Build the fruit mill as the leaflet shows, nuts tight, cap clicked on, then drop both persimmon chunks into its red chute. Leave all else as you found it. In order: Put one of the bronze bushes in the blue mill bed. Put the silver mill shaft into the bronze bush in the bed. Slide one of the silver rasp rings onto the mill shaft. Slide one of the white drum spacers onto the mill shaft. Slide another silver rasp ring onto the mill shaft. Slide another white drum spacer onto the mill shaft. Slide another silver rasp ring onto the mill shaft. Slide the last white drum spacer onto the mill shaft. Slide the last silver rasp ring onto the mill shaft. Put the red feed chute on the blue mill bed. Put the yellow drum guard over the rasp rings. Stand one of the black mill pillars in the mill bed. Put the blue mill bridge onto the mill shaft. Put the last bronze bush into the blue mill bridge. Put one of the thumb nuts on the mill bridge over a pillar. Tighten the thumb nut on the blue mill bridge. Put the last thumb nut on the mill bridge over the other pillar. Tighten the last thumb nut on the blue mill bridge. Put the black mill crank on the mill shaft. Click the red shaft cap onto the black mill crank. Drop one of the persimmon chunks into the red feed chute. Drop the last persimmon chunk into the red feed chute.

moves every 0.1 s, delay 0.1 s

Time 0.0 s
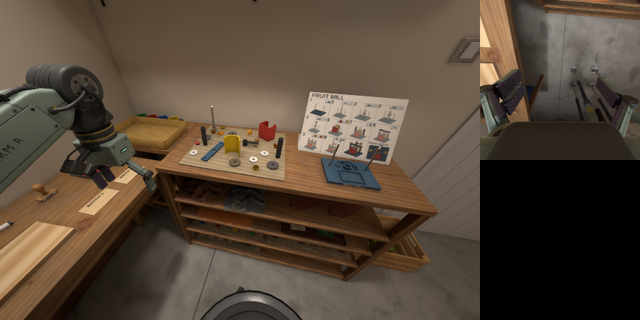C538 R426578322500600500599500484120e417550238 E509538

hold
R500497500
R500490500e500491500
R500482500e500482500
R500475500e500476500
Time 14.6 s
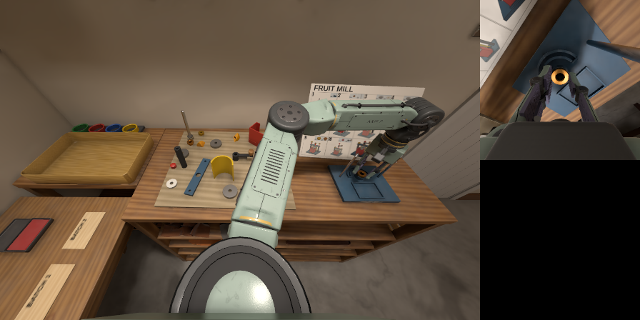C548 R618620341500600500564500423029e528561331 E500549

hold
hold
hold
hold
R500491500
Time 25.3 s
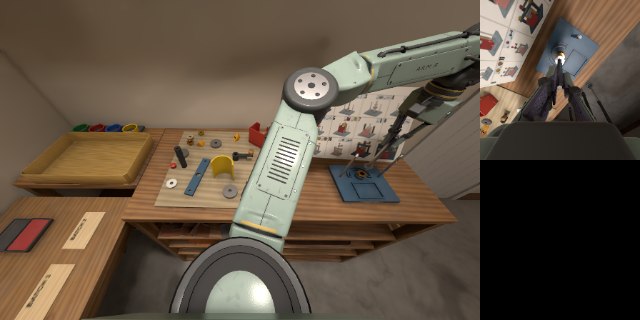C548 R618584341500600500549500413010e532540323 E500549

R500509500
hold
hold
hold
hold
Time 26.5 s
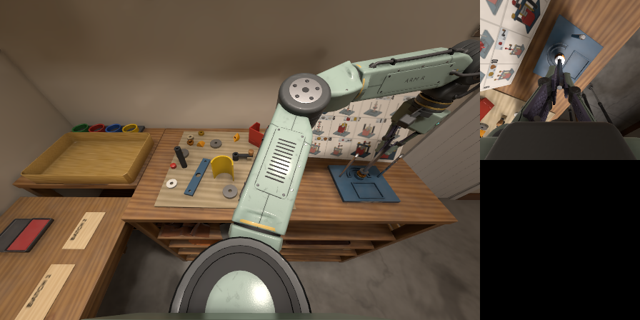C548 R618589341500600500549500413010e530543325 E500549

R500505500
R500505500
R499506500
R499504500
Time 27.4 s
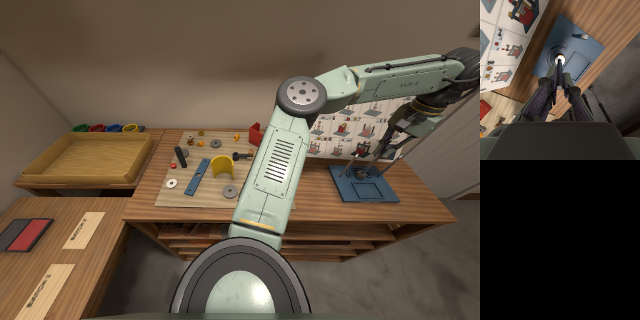C548 R618592341500600500549500413010e530545326 E500549

hold
hold
hold
hold
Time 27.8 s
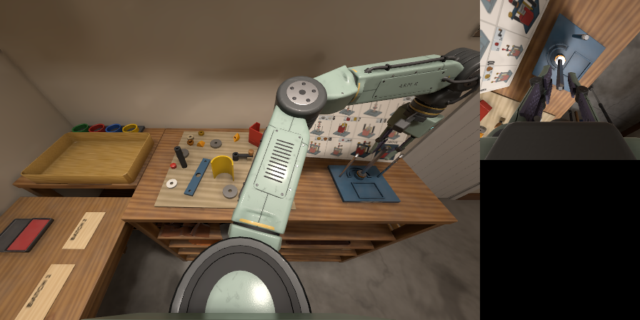C548 R618593341500600500549500413029e530545326 E500549

hold
R500491499
R498480498
R489470493e492483496
R478470488500500500506e480480498
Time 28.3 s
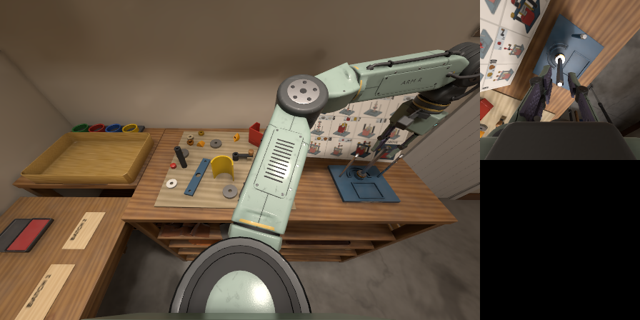C548 R617589341500600500549500413029e530543325 E500549

R466484481
R458502476499500501510e456503513
R455516475499500501500e453512515
R455521476499500500508e452511511
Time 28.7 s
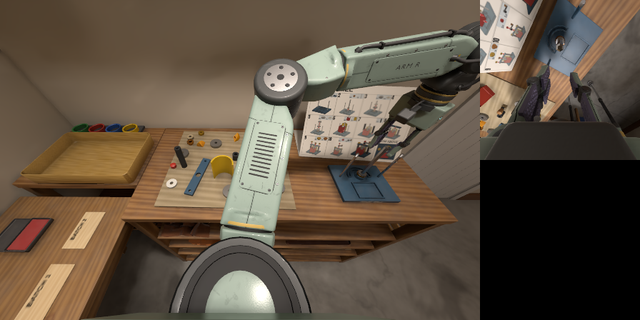C548 R605582334500600501549501413038e516538327 E500549

R453523478e451508507
R452522481499500501509e453508504
R452524485e452511502
R450525489499501500509e450511498
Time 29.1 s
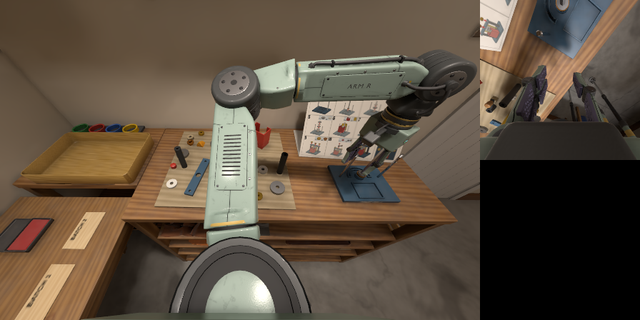C548 R585591325500600501549501413050e496542331 E500549

R449525495
R449525500499500500508
R450525505
R450525510499500501508e451518487
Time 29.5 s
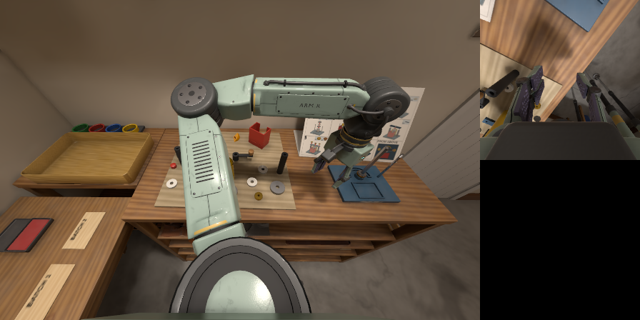C548 R565601322501600501549500413062e474548329 E500549

R452524512e453516483
R452525513500500501504e453517480
R457524512e458518480
R464524510
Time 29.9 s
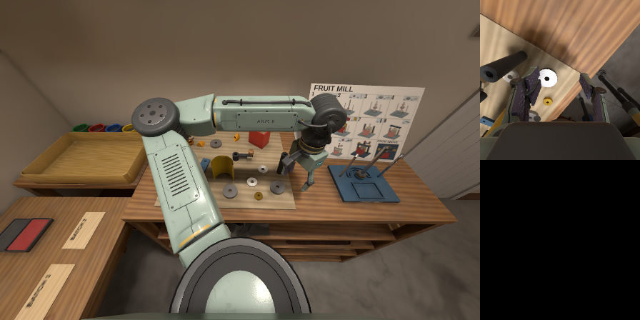C548 R544611327501600500549500413071e454556322 E500549

R478522506
R492518502
R500509500
hold
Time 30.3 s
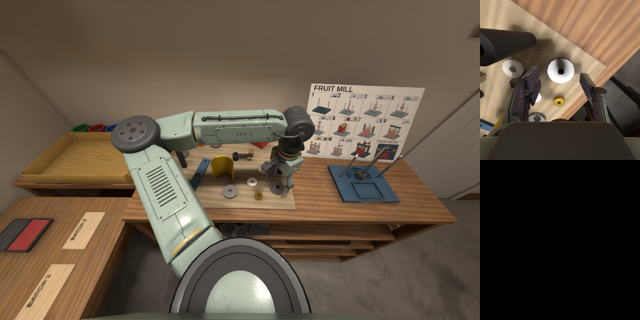C548 R534620330500600500549500413071e445562318 E500549

R500500500500500500500
hold
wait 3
R501506500
R501512500
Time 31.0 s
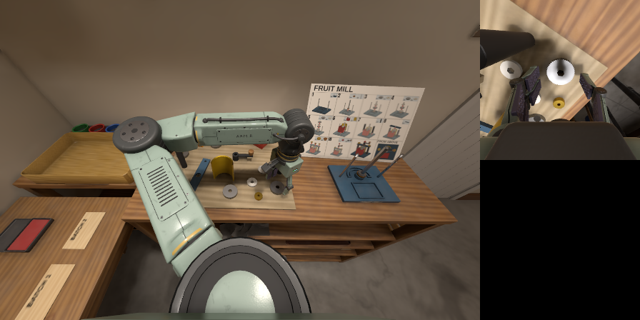C548 R534621330500600500549500413071e445562318 E500549

R501513500
R501511500500500500474
R501506500
R500503500
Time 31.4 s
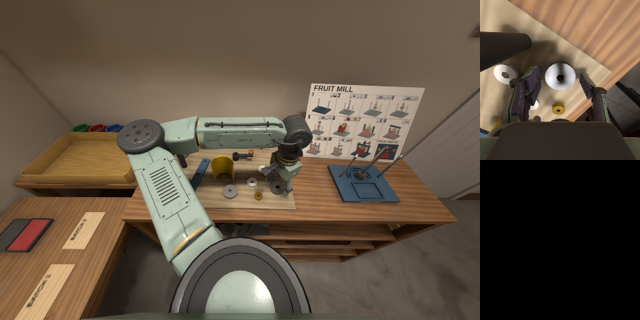C548 R535626330500600500549500413071e445565319 E500549

hold
hold
hold
hold
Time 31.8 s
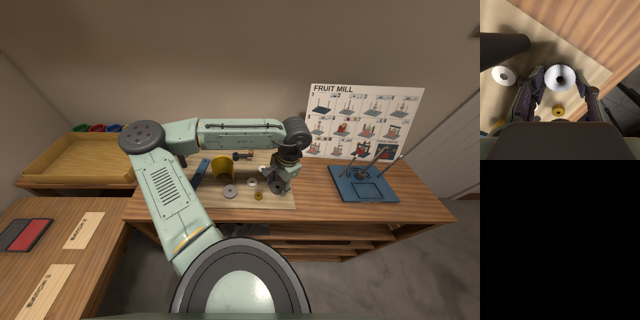C548 R535627330500600500549500413055e445565319 E500549

hold
R500490500
R502479500e502486499
R506466501
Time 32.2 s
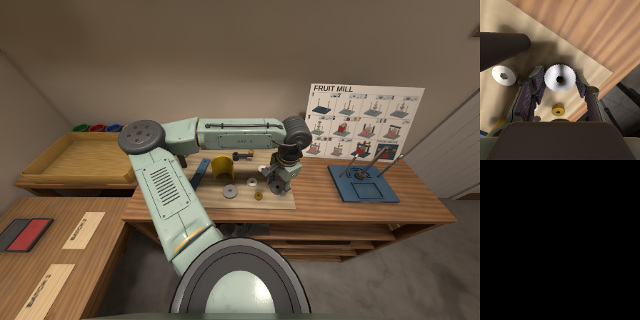C548 R535625330500600500549500413054e445565318 E500549

R511456501
R519453502
R527454504e528474511
R536459506500503500500e537474514
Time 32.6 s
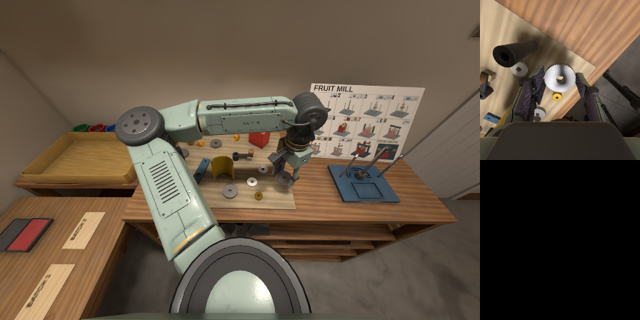C548 R539609330500600500549500413054e450556320 E500549

R542464506500506500500e543478516
R547472506500508500500e547485517
R550476507500508500500e550487515
R553480508500508499500e553489513
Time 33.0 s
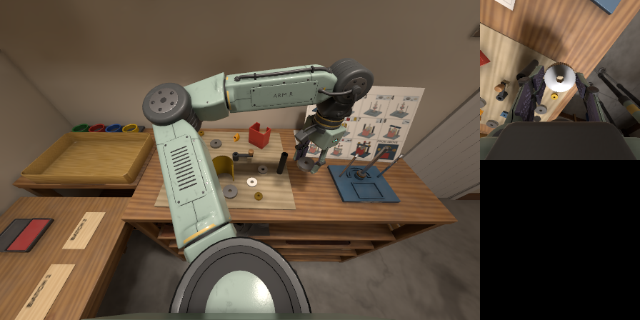C548 R556594333500600500543500410054e467547326 E500549

R553484508501508499500e552492510
R553487508501508499500e553494507
R553488508501507500500e554495503
R555488508501507500500e556496500
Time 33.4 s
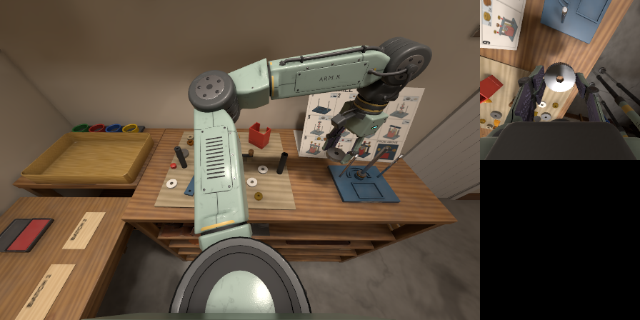C548 R578586336500600499532500405054e489543331 E500549

R553488508501508499500e554497497
R554488508501508499500e556498493
R554490509501507499500e556500489
R551493508501505499500e554501487
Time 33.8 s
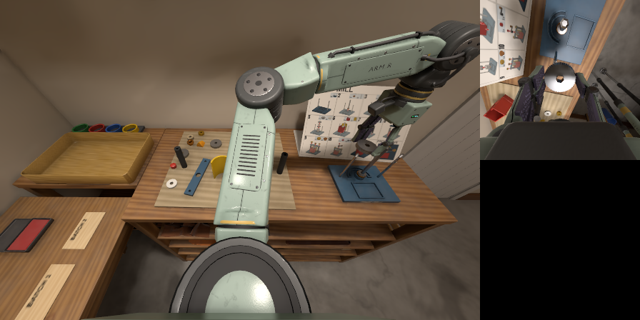C548 R600581339499600499521499402054e513542329 E500549

R542497507e545503487
R526505504e527503492
R509512503
R500510502
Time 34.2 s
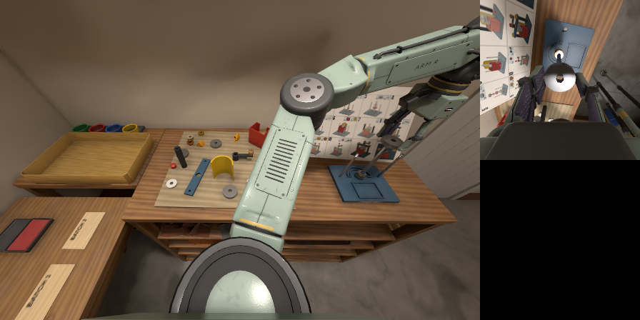C548 R617579341499600499517499401054e532543324 E500549

hold
hold
hold
hold
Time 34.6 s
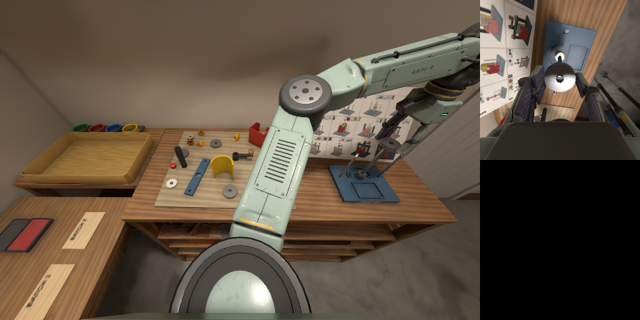C548 R618582341500600500517500401054e532544325 E500549

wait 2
R500501500
R500503500
R500505500500499500500
R500505500
R500505500
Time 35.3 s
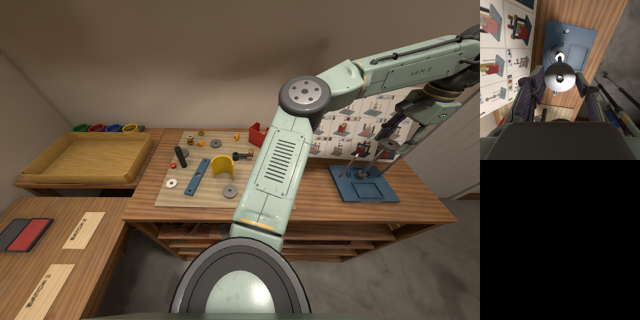C548 R618583341500600500517500402054e531544325 E500549

R500505500
R500504500
hold
hold
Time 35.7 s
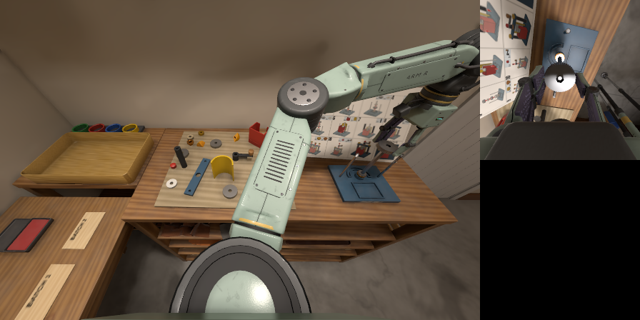C548 R618585341500600500518500402054e531545326 E500549

R500500500
hold
R500505500
R500514500
R500524500
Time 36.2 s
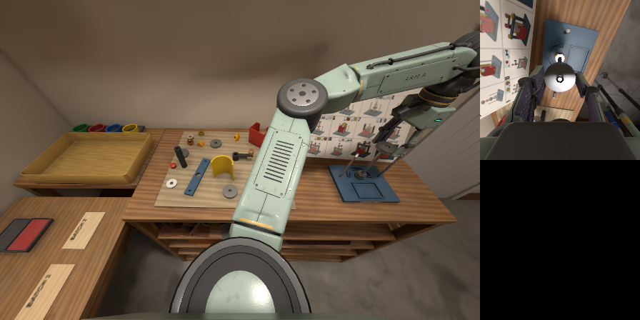C548 R618587341500600500518500402054e531546326 E500549

R500531500
R500534500e496515507
R500535501e496513506
R500531500e497513505
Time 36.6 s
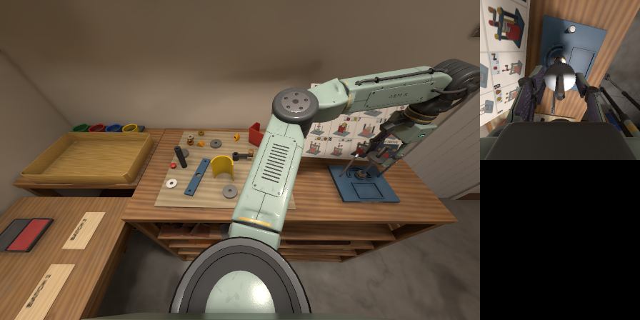C548 R618600341500600500518500402054e529552329 E500549

R500524500e498512504
R500515500e499506502
hold
hold
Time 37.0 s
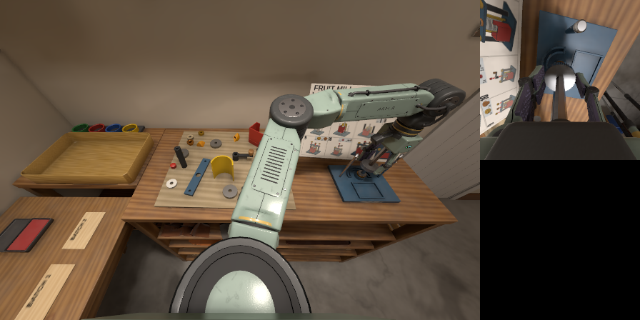C548 R618609341500600500518500402054e528556330 E500549

R500499500
hold
R500500500500500500513
hold
hold
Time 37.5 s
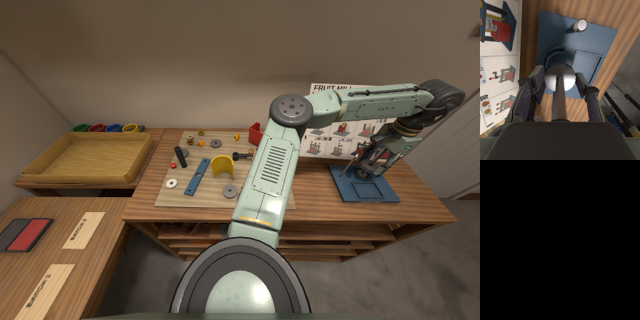C548 R618609341500600500518500402055e528556330 E500549

hold
hold
hold
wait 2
R498491500
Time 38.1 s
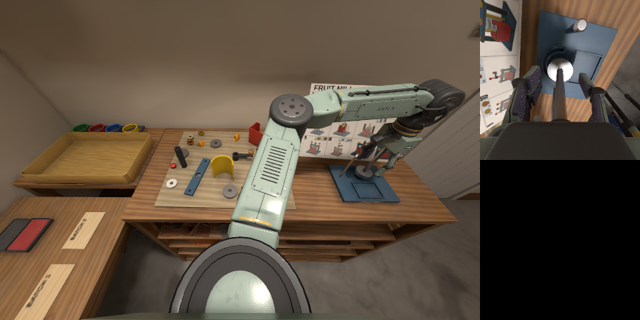C548 R618609341500600500518500402068e528556330 E500549

R495481500
R482474499500502500500
R467476498500503500497
R454483498500505500500e455489508
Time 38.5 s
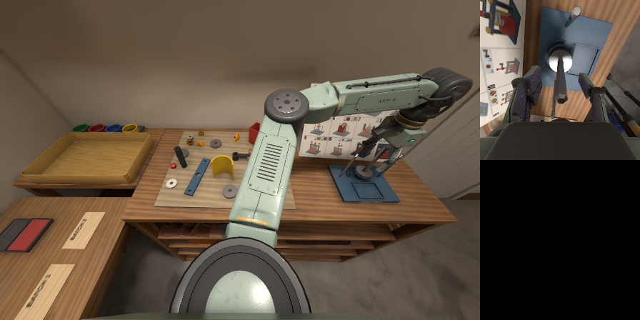C548 R613601341500600500516500401067e525553330 E500549

R447491498499507501500e449492507
R444497497499509501500e446496505
R443500497499509501500e446501503
R444500497499509501500e447503500
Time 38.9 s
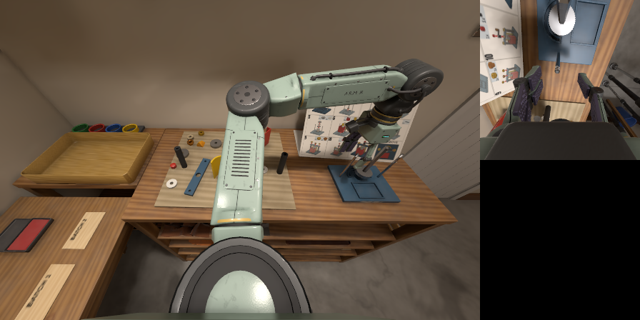C548 R591597340501600501506501400064e505550333 E500549

R444500497499509501497e446503496
R443500497499509501500e445504493
R445499497499508501496e447505490
R443500497499509501500e447507487
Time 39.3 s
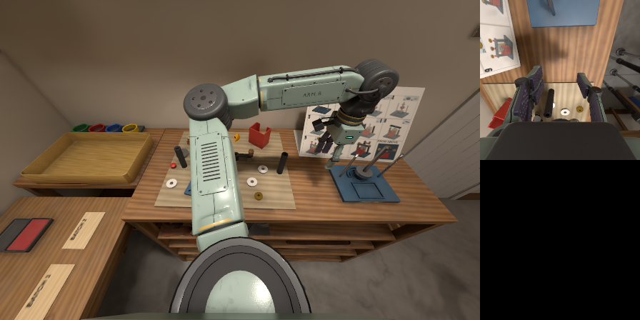C548 R568597339500600501493501400061e482551332 E500549

R445500497499509501500e449509484
R444500497499509501500e449508480
R443500497499508500500e448496471
R443500497499508501500e449495467
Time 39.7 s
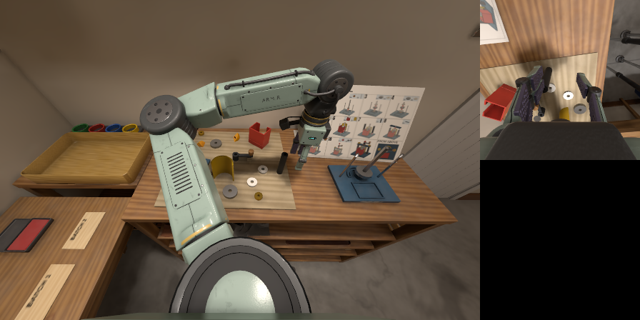C548 R545597338500600500481501402060e460554325 E500549

R444500497500509501496e453500466
R445504497500509501500e455499462
R447511498499508500500e458503461
R457526498499505500500e466515469
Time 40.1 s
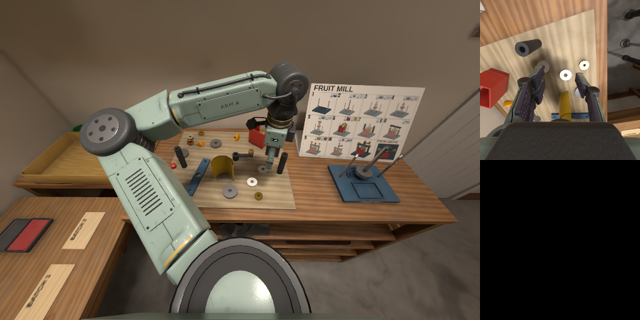C548 R522598337500600501469501405056e440553311 E500549

R471539499e477524481
R485546499500501501500e488525492
R495542499e495522499
R500534500e498515501
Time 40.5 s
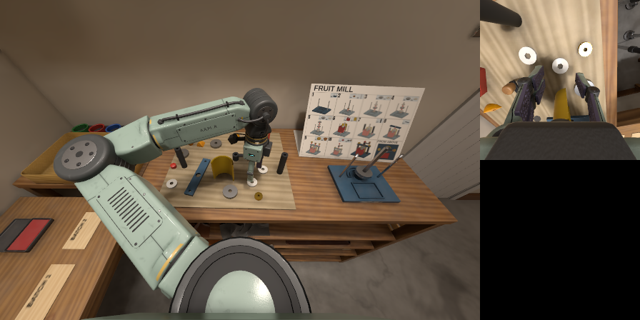C548 R511614336500600500466500406056e429561301 E500549

R500521500
R500510500
hold
hold
